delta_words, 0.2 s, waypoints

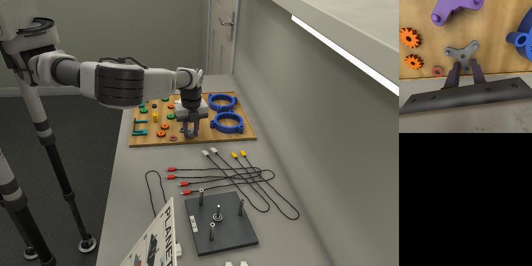R -17 619 846, 0 100 0, 96 0 28, 26. Base. Camera 641, 1 59 81, 100 -2 0

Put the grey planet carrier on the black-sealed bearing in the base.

R tipaway 0 close 8 B500500500
